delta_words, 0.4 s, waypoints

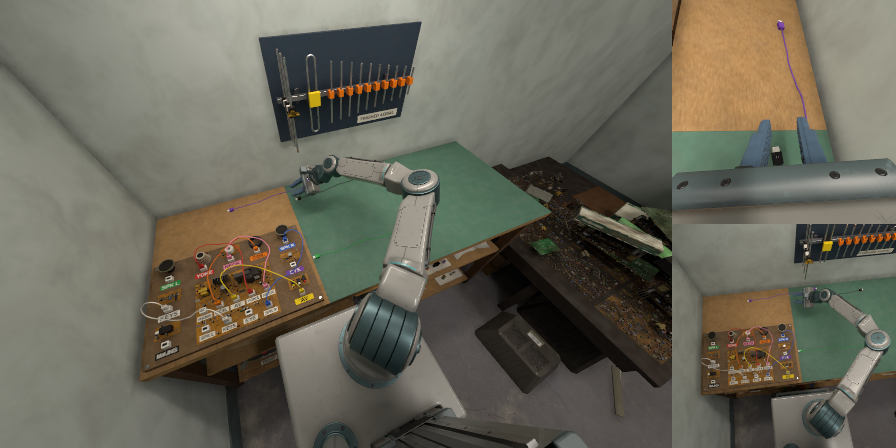R -182 663 716, -78 62 9, -28 -47 84, 28. Base. Camera 746, 0 78 62, 100 0 0

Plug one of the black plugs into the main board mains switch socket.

R right 59 down 22 away 45 tipnear 27 cw 2 tipleft 1 B500500500
